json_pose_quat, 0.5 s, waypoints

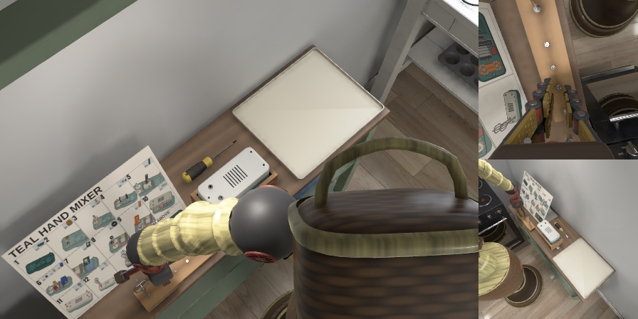R 298 438 83, 1 1 -100, -99 -17 -1, 16. Base. Camera -38 339 1439, 39 -13 -91, -33 -94 -1
{"arm": {"position": [0.298, 0.438, 0.083], "rotation": [0.004, -0.765, 0.644, 0.000], "gripper": 0.016}, "base": [0.000, 0.000, 0.000]}

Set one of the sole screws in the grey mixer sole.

{"arm": {"position": [0.298, 0.437, 0.052]}}
